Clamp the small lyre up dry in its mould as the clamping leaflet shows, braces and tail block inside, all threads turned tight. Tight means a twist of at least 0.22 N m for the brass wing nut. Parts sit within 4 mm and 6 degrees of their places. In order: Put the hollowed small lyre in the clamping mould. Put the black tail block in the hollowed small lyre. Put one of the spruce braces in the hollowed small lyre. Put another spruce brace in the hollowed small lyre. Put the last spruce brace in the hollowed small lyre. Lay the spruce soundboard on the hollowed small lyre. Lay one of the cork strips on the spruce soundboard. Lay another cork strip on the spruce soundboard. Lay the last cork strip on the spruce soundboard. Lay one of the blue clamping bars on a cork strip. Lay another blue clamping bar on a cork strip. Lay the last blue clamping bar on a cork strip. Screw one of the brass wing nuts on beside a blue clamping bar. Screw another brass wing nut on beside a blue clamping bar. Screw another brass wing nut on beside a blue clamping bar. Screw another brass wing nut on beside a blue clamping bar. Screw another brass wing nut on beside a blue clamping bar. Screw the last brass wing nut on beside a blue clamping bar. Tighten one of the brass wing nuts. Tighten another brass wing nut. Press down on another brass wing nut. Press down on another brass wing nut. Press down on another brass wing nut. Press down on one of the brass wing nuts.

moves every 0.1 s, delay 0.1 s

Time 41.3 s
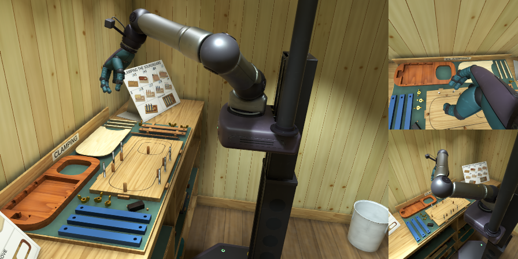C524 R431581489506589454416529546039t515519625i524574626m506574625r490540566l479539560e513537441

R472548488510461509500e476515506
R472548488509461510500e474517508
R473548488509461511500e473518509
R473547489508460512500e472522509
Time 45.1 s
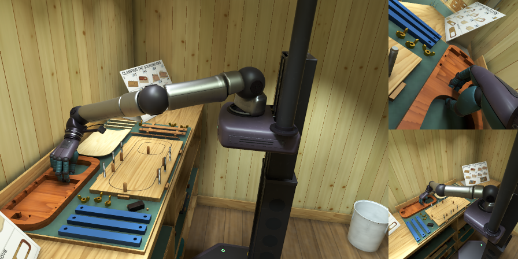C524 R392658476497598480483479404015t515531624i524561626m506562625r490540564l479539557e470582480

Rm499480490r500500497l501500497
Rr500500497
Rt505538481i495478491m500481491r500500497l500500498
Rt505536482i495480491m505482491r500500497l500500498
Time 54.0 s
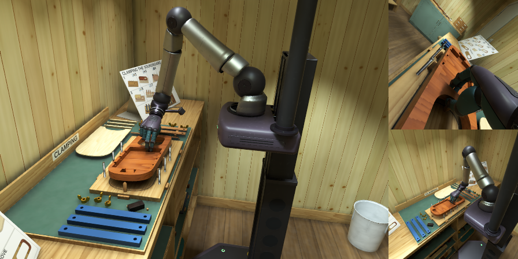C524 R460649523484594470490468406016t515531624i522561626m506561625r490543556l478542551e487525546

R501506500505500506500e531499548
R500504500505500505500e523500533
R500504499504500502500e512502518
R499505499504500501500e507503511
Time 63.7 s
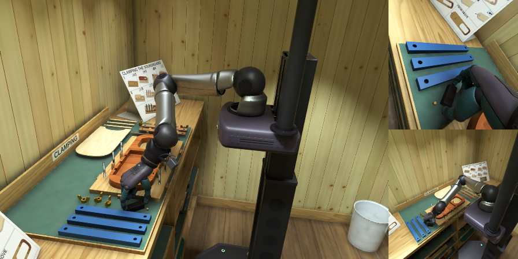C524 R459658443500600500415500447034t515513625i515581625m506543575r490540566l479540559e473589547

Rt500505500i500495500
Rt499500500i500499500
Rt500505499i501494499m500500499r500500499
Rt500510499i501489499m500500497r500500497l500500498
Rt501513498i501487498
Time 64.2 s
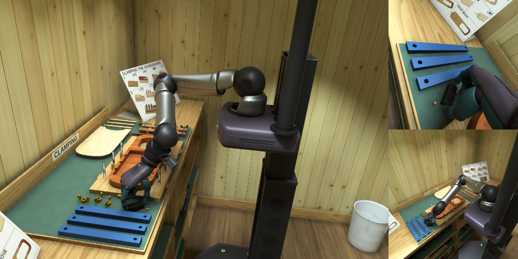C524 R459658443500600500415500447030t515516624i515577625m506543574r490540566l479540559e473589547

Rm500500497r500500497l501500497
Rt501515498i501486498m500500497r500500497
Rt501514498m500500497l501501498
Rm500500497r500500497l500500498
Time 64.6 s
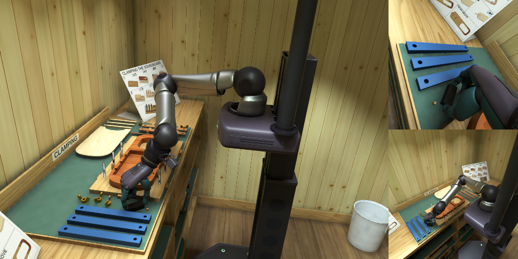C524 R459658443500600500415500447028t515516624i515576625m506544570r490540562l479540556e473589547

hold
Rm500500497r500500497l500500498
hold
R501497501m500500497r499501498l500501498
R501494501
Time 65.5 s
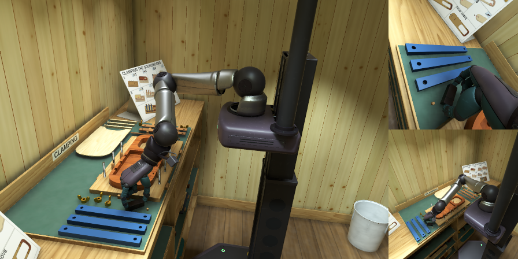C524 R459654443500600500415500448029t515516624i515576625m506544563r490541557l478541552e473586547

R494458517494520499500r500501499e505492514
R488462531492528499500e511498524
R483475544490533500500
R481488550490534501500
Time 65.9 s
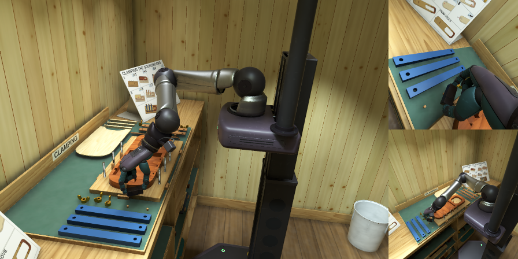C524 R456642448500600493405498467029t515516624i515576625m506545563r490542556l478542551e476584553

R481499550491532502500e523516534
R483505545492529502500
R487509536494523502500
R490510527495518502500
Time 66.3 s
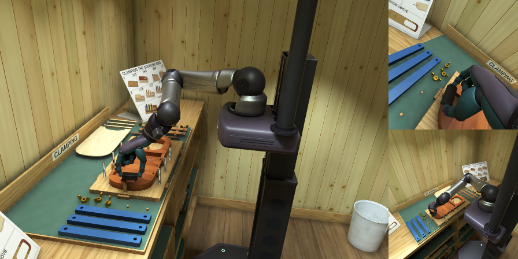C524 R451641463494599484400494502029t515516624i515576625m506545563r490542556l478542551e483589563

R494508517
hold
hold
hold
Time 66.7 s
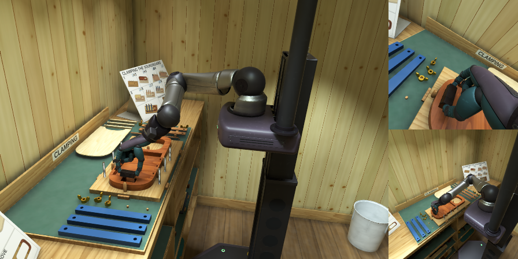C524 R448643469491598482401493514029t515516624i515576625m506545563r490542556l478542551e485591565

hold
R501500500
R502503500501500501500
R503505499502500502500
R503506499
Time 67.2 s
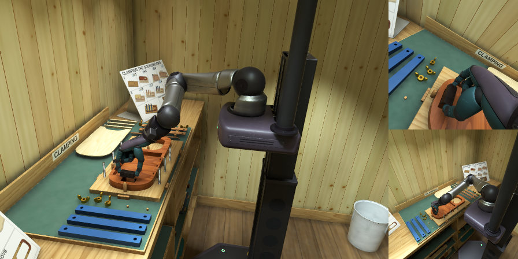C524 R448644469490598483401492514029t515516624i515576625m506545563r490542556l478542551e485591565

R502506500
R501505501
R500504502e502504501
R501503501e502505501
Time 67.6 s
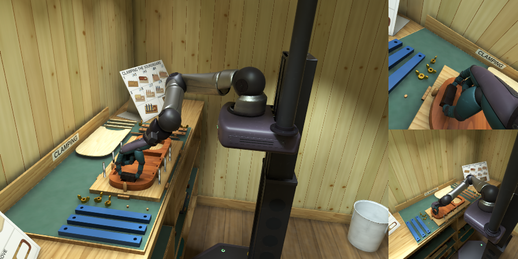C524 R449646468489598484401491514029t515516624i515576625m506545563r490542556l478542551e485592564

R502503501
R504502500500500498500
R503502500500500496500
R501501501499500494500
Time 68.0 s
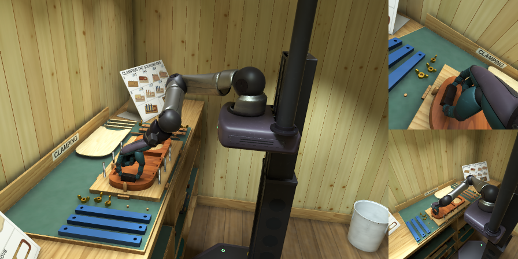C524 R449647469491598484401493514029t515516624i515576625m506545563r490542556l478542551e485593564

R500500503499500494500
R500500504501500496500
R500500501507500498500
R500501498512500498500
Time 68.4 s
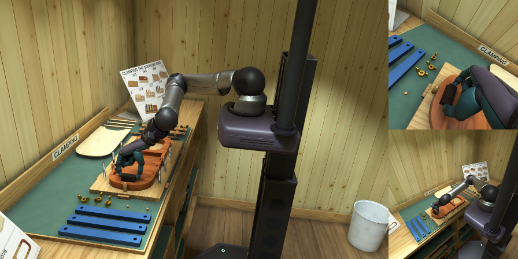C524 R449647469496599485401498514029t516517624i515576626m506545563r490542556l478542551e485592564

R500502495515500498500e477489469
R500503495515500498500e479492470
R500504496
R500503498506500500500
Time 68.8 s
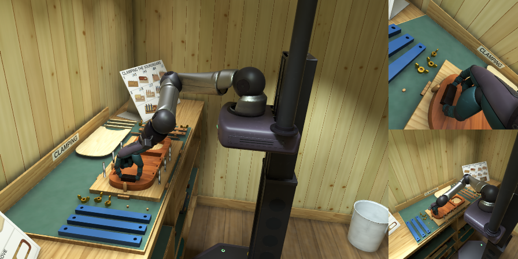C524 R449648468498600500401498514029t515516624i515576626m506545563r490542556l478542551e478589556

R501504499
R501505500t500510499i501490499
Rt500503500i500497500
R501499501500500500500t500498500i500501500
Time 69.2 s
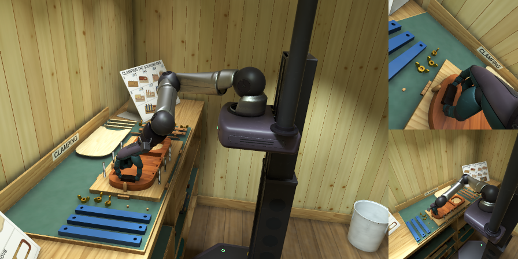C524 R449648468499600502401498514029t515517624i514577626m506545563r490542556l478542551e477588554

Rt500496500i500503500
Rt500494500i500505500m500500501r500500501
Rt500494500m500499505r500498503l500500503
Rm500500506r500498506l501498505
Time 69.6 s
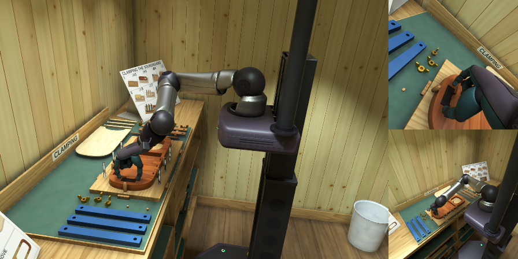C524 R449648468499600502401499514037t515511624i514582626m506544564r490542557l478542552e477588554

Rm500500506r500499504l500499503
R501494500t500501500m500500506l501497504
R501485500m500499505r500500502l500499504
R501481500i501499499l501499503
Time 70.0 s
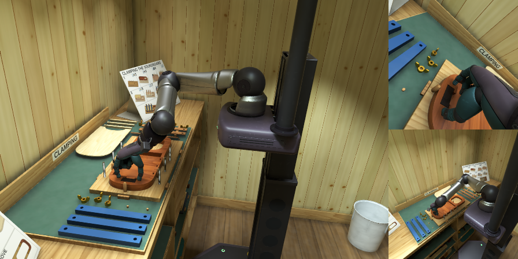C524 R449647468499600502401498514038t515510624i514583626m506544572r490540562l479539557e477587554

Rm500500502r500500502
R501492501r500500502l500500501
Rr500500502l500500501
Rr500500502
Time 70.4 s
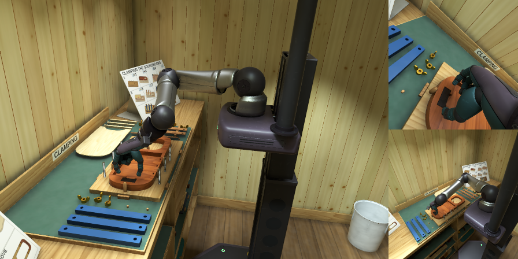C524 R449643468498600502401498514037t515511624i515582625m506544574r490540564l479539559e477585554

hold
Rr500500501
Ri500502501m500500501
Rt500495501i502508502m499501512
Rt500487501i505512502m499509532
Rt500481499i506518499m499537546
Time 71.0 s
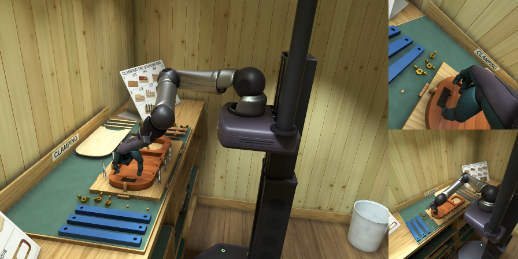C524 R449643468498600502401498514047t515505625i517590627m505544589r490540566l479539560e477585555

Rt500483498i506514498m501559537
Ri504510498m501546518
Rm501528502
Rm501511499
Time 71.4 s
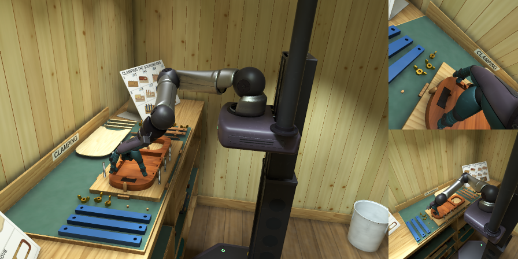C524 R449643468498600502401498514096t515488623i523605625m506600626r490540566l479539560e477585555

hold
hold
R501484501500501500500t500511502i500488501m500489500e500498501
R500470504500503500500
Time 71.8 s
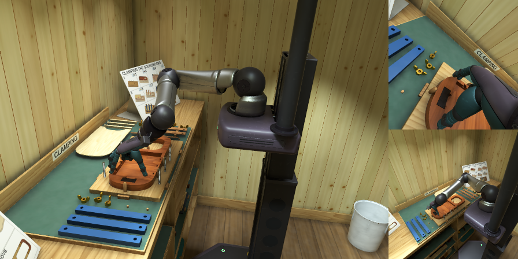C524 R449643468499600502401498514096t515491624i523601626m507603626r490540566l479539560e477585555

R497462519500508500500t500514501i500489500m500489500
R493464537500514500500t500510500i500492499m500488500e512486525
R488476555499518500500t500508499i500491499m500488500e522491535
R485489566499521500500t500509500i500490500m500488500e529496543
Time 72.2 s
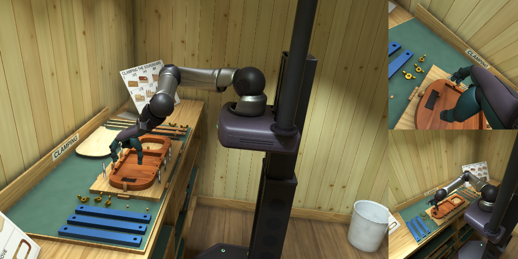C524 R447632477499600501403498525065t515506625i523586625m507587626r490540566l479539560e480581560

R484499572500522500500t500510500i500488500m500488500e534501546
R484505573500522500500t500510500i500488500m500488500e536502543
R484508573500522500500t500509500i500488500m500487500e537505539
R483510573500522500500t500509500i500495500m500494500e537503536
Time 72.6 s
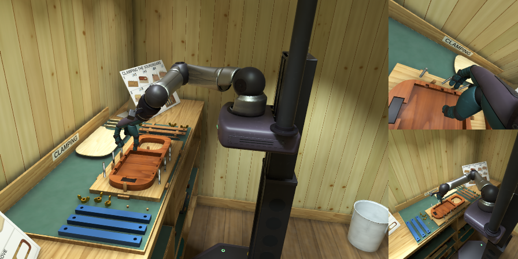C524 R442633499499600501412499547039t515517625i523571625m507572626r490540566l479539560e491582574

R483510573500522500500t500510500i500495500m500494500e536502532
R484510573500522500500t500502499m500497499e535504528
R484510574500522500500t501506498i500493499m500494498r500500498l500500498e534504525
R484509573500522500500t500502500i500499500m500499500r499500500l501500500e532505522
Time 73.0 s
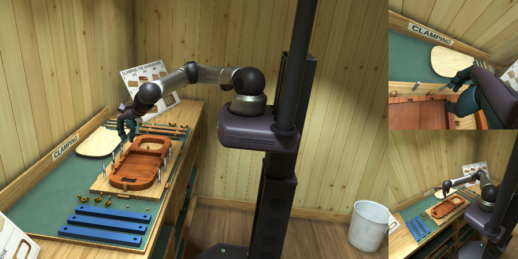C524 R437636522500600501426499567026t515525624i523566625m507565625r490540565l479539559e503583583

R483509573500522500500t500507499i500498499m500498499r500500499l500500499e528504518
R483509573500522500500t500501501i500501501m500501501r500500501l500500501e525504515
R484509573500522500500t500502500i500498500m500499500e521502512
R484509573500522501500t500498501i500501501m500501501r500500501e517502509
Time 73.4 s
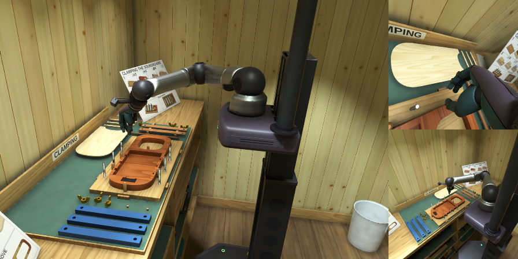C524 R432639546500600500444500583021t515529624i523565626m507564625r490540565l478539559e511584588

R484509573500522501500t500499500i500501500e514503507
R483509573500522501500e510502505
R483509573500521500500e505503502
R484510573500521500500e501504500
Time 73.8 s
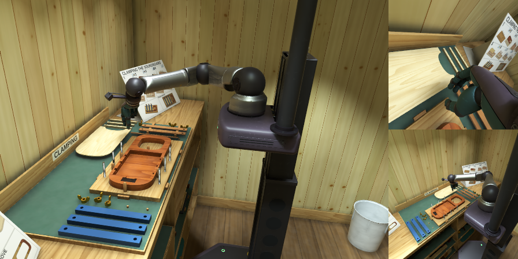C524 R427642569500600500465500594022t515528624i523565626m507565625r490540566l478539560e515585590

R484510572501522500500e498504498
R484510572501522501500e491504495
R484509571501522501500e488503493
R484509571500521501500e484503491
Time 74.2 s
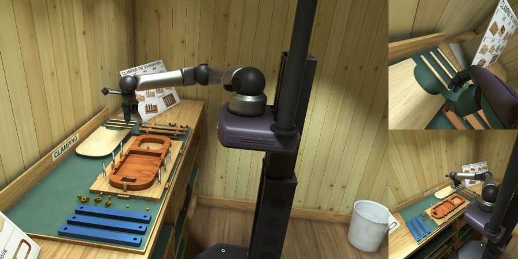C524 R423646592500600500488500599022t515528624i523566626m507565625r490540566l478539560e514586589

R485509566500520500500e481502488
R487509560500518500500e478502486
R489510548501515501500e477505485
R492510537501511501500
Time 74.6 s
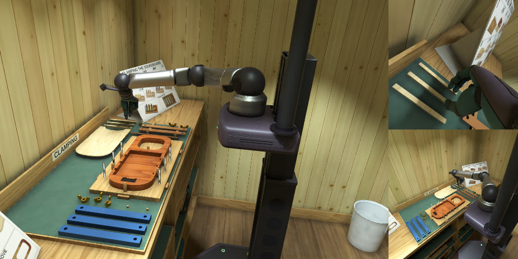C524 R419649612500600499508501600022t515528624i523566626m507565625r490540566l478539560e507587585

R495508522501507501500
R498504511
hold
hold
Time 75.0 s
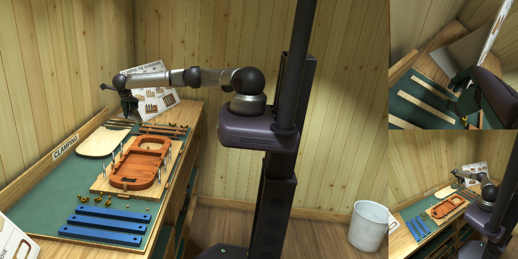C524 R417651618499600500515500599022t515528624i523566626m507565625r490540566l478539560e504588583

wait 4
R500499497
hold
hold
hold
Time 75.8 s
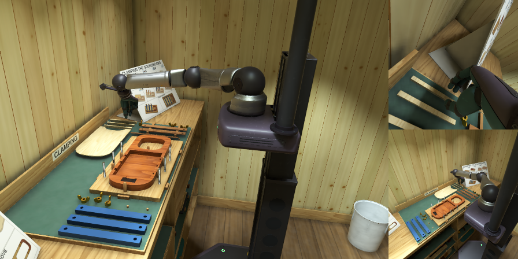C524 R417651618499600500515500599022t515528624i523566626m507565625r490540566l478539560e504588583

hold
R503504500
R504510500500500499500
R504516500
R503518500
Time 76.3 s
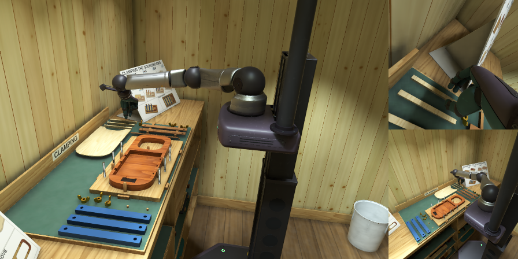C524 R418653618500600500515500599022t515528624i523566626m507565625r490540566l478539560e504589583

R501516499
R501513499
hold
hold
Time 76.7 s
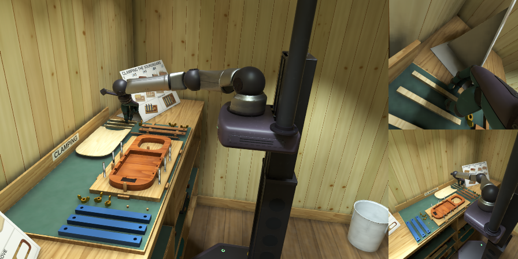C524 R418658618500600500515500599022t515528624i523566626m507565625r490540566l478539560e504591582

hold
Rt500505500i500495500m500495500
hold
Ri500494500m500495500
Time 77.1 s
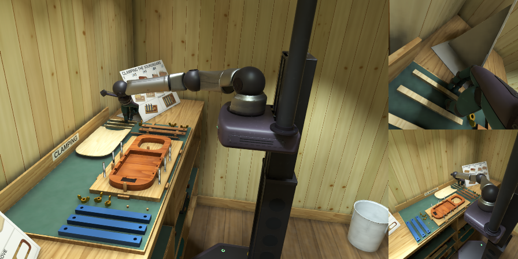C524 R418659618500600500515500599018t515530624i524563626m507562626r490540566l478539560e504591582

Rt500504500i500495500m500496500
Rt500504500
Rt500499500i500499500m500499500
Rt501508497i499495498m499495498r500500499l500500499
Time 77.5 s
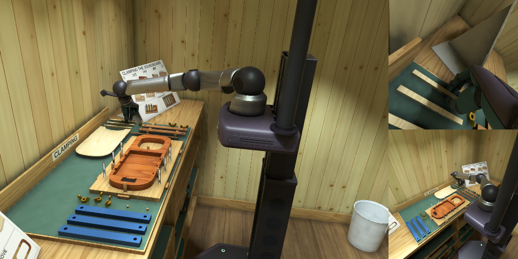C524 R418659618500600500515500599009t515534624i524558626m507558626r490540566l478539560e504591582

Rt502517494i498491497m499491496r500500497l501500497
Rt502522491i498488495m499489494
Rt502523491i498488495m499489494r500500497l501501497
Rt502522491r500500497l501501497
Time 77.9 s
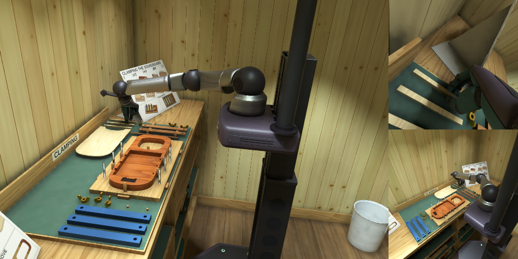C524 R418659618500600500515500599005t515536623i523556625m506556625r490540563l479539557e504591582

Rt502521491m500490495
Rt502520492i498490496r500500497l500500498
Rt502518493m500491496l500500498
Rt502517493i498491496m499492496r500501497l500500498
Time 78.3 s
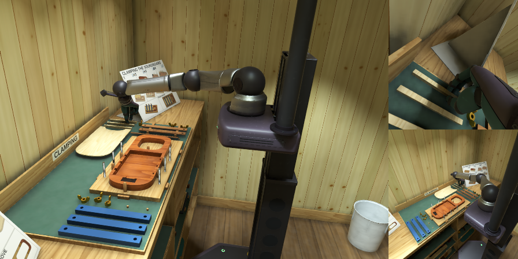C524 R418659618500600500515500599004t515536623i523556625m507556625r490540560l479540554e504591582

Rt501515495i499492497m499493497l500501498
R501497499t501514495
R501493499r499501499l500501499
R501485499l500501499
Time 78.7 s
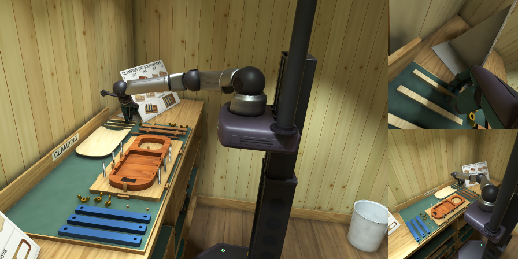C524 R418659618500600500515500599005t515536623i524556625m506556625r490541557l479541552e504591582

R503478496t501514495r500501499
R508473483499501500500r500501499
R514471468497501500500e513491511
R521474452496500500500e518495513
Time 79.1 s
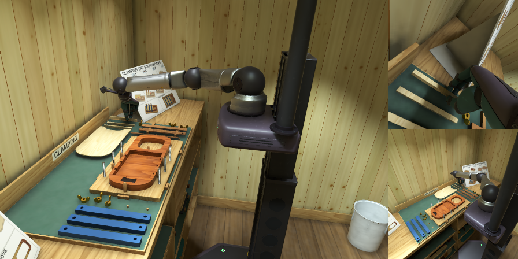C524 R419652615500600499515501599005t515536623i524556625m506556625r490542556l478542551e506587584

R526479442495500500500e518500512
R529484435495500499500e518502510
R530486433495501499500e513502507
R530488431495500499500e508491506
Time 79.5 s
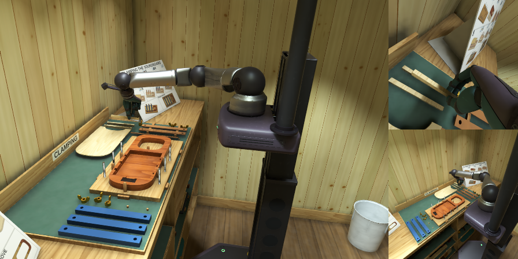C524 R426646598500600495515505599005t515536623i524556625m506556625r490542556l478542551e512587588

R530489431495500499500e502474505
R530489431495500499500e497461503
R531489432495501499500e494452501
R531490431494501499500
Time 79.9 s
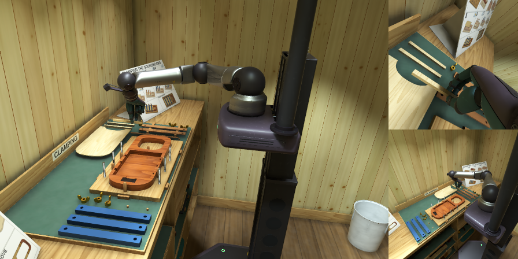C524 R434642576500599490515510598005t515536623i524556625m506556625r490542556l478542551e512578589

R532490431494501499500
R532490431494500499500e484445487
R531490431494500499500e481446484
R531489432495500499500e479445480
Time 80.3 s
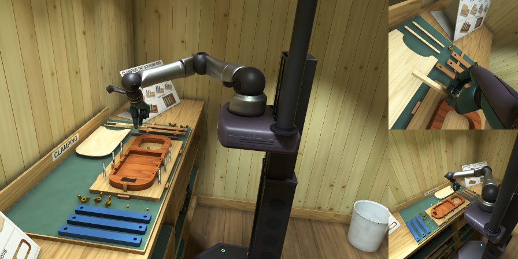C524 R442639554500599484515515598005t515536623i524556625m506556625r490542556l478542551e508564587

R532490432494501499500e479466479
R531489432494501499500
R530490432494501499500
R530493432494500499500e474490476
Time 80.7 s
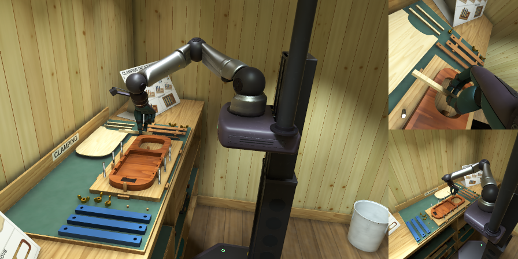C524 R451636532500598479516521596005t515536623i524556625m506556625r490542556l478542551e502556581

R529497435495500499500e472488473
R525507444495500499500e473495474
R520517457
R513525473497500499500
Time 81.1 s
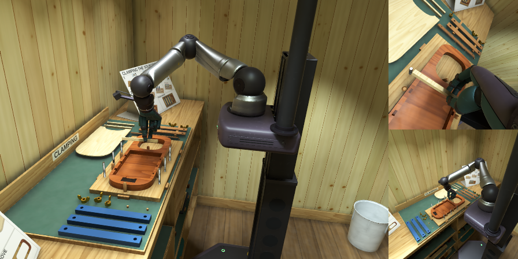C524 R459636512501597474517525595005t515536623i524556625m506556625r490542556l478542551e493554573

R507527486
R504520495
R502512499
hold
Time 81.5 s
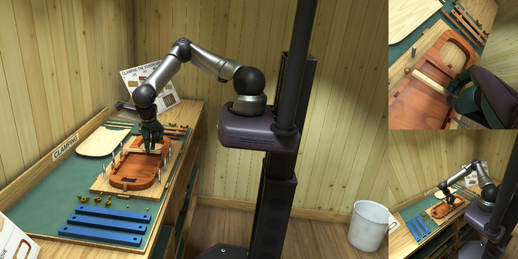C524 R461643507501596472517527595005t515536623i524556625m506556625r490542556l478542551e490557571

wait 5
R501500501
hold
hold
R501501501
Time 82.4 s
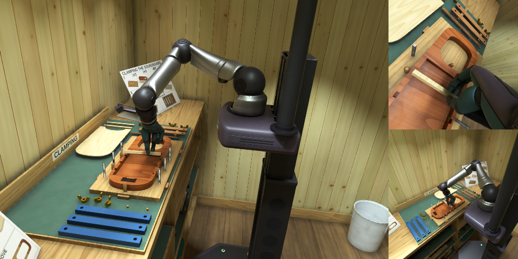C524 R461644507501596472517527595005t515536623i524556625m506556625r490542556l478542551e490558571

R501503500501500501500
R502505500502500501500
R502506500502499501500
R502506501
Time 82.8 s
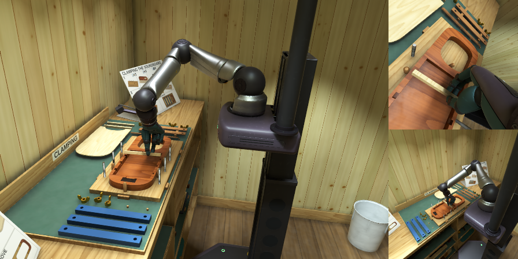C524 R461646507501596473516526595005t515536623i524556625m506556625r490542556l478542551e489558570

R501506501
R501505501501500500500
R500504501
R498503501
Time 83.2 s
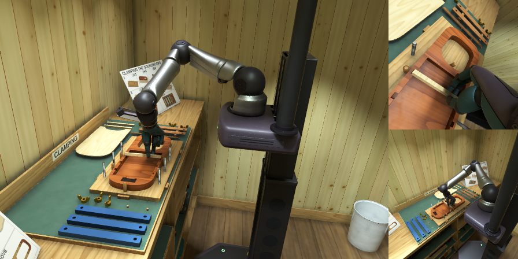C524 R461648508501597474516525595005t515536623i524556625m506556625r490542556l478542551e488559570

R497502501
R498502501500500501500
R500502502i498491497m500492496r500501499
R502502504500499502500
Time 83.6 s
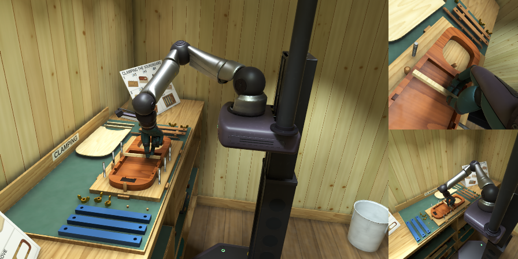C524 R460649508500597475516525596005t515536623i524556625m506556625r490542556l478542551e488559570

R502501505501498502500
R502500503506498501500e495500495
R501500500510498500500t501513495i499493497m499493496
R501500498514499499500
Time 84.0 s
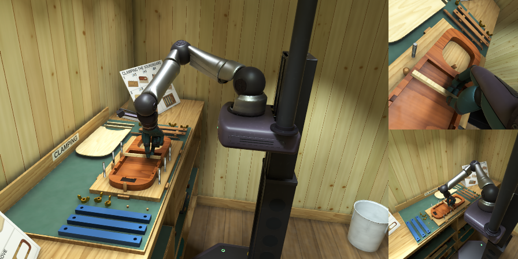C524 R461649509500598479514521597005t515535624i523555625m506555625r490543556l478542551e487559569

R501501497516499499500
R502501495517500499500t501518494i498493497e474490459
R502502494517500499500t502522492i498491496m500492496e474487453
R501503495512501500500t502523491i498490496m500491496e481489463
